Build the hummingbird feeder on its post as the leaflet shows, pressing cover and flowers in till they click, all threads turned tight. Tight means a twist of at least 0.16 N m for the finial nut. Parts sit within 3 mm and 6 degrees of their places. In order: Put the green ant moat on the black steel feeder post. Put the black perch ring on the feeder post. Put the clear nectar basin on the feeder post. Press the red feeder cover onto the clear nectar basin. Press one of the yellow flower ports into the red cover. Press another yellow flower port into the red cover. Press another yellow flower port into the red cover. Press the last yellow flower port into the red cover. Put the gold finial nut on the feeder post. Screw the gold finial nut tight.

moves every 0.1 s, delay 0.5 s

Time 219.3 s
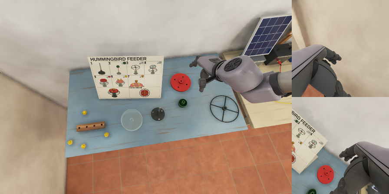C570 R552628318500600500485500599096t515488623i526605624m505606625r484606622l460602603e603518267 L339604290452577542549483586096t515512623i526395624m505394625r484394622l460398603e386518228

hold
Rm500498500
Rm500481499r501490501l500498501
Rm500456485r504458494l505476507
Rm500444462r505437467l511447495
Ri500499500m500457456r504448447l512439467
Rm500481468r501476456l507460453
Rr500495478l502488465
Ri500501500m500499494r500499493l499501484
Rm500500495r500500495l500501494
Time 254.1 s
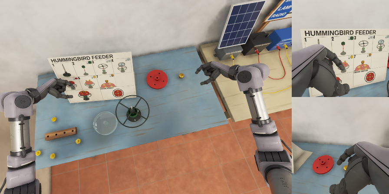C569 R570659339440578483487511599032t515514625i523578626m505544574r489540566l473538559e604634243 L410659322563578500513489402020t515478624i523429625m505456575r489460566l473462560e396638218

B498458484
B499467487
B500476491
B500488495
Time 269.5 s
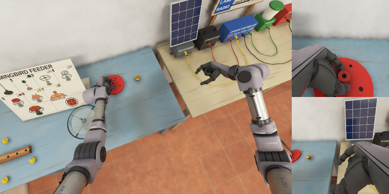C569 R567657337440578482484511598032t515514625i523578626m505544574r489540566l473538559e607632241 L442707352553580528556491418016t516476625i522434626m505456574r489460566l473462560e449637245

L500490498m500500497r500500497
L500477498m500500497r500500497l500500498
L498466496500498500500t504486497i499514496m500500497l500500498
L495462490500497500500t505488497i499513496m500500497r500500497l500500498
L491464478500494500500t505487497i499515495m500500497l500500498
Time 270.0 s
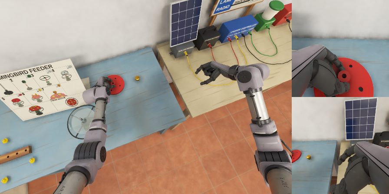C569 R567657337440578482484511598032t515514625i523578626m505544574r489540566l473538559e607632241 L442707352553580528557491418014t516474625i522435626m505456573r489460565l473462558e449637245

L487467468500492500500t504485496i499516494m500500497r500499497l500499498
L485468462500490499500t504484496i499517494m500500497r500499497l500499498
L485469463500490499500m500500497l500499498
L485470464500490500500m500499498r500499498
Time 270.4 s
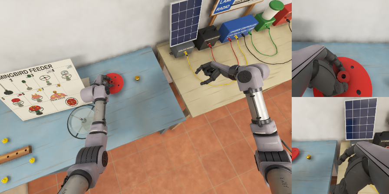C569 R567656337440578482484511598032t515514625i523578626m505544574r489540566l473538559e607632241 L442698351553580529558491419012t513473624i522435626m505456569r489460561l473462555e451640240

L485469462500490500500m500499498l500499499
L485471461500490499500
L484473462500490499500
L483476459500489500500
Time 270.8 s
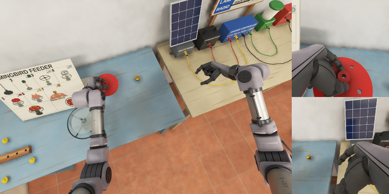C569 R567657337440578482484511598032t515514625i523578626m505544574r489540566l473538559e607632241 L437683339549580535567491426013t514474624i522436626m505456565r488459558l473462553e454647226

L483481457499490500500
L482488455499490500500
L480493454500489500500
L481498454500490500500
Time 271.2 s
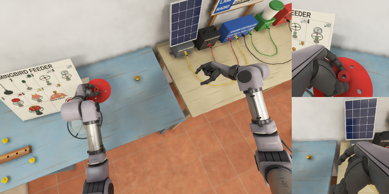C569 R567657337440578482484511598032t515514625i523578626m505544574r489540566l473538559e607632241 L430670323543580542577492437013t515474625i522436626m505455563r488458556l472461552e457650212

L483501457500491500500
L488507470500494500500
L493511485500497500500
L497509495
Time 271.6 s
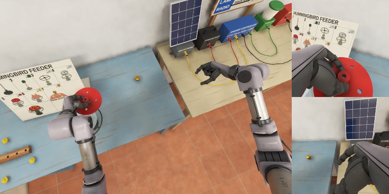C569 R567657337440578482484511598032t515514625i523578626m505544574r489540566l473538559e607632241 L422661302534580549588491453013t515474625i522436626m505455562r488458556l472461551e455652193

L499503498499499500500
Lt505483496r500499500l500499499
hold
hold
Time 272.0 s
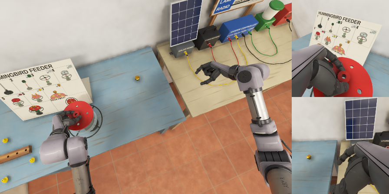C569 R567657337440578482484511598032t515514625i523578626m505544574r489540566l473538559e607632241 L416662287529580553592492463013t515474625i522436626m505455562r488458556l472461551e451650179

hold
L501502501500497499500
L502503501500494498500
L502505501500494498500
